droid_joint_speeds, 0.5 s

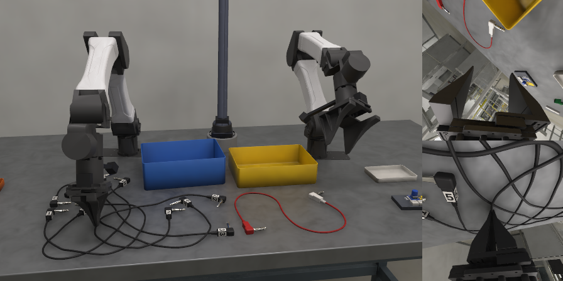R joints 3 30 91 38 89 1, 500 -277 864, 36 3 -93, -4 100 2, 2. L joints -12 -47 145 35 80 30, 292 298 974, 75 -1 -66, -41 78 -47, 75. Camera 1325 5 1369, -94 -3 -35, -3 100 0

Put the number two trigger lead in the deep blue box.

[0.07, -0.15, -0.28, 0.45, 0.02, 0.34, 1.00, 0.00, 0.00, 0.00, 0.00, 0.00, 0.00, 0.00]
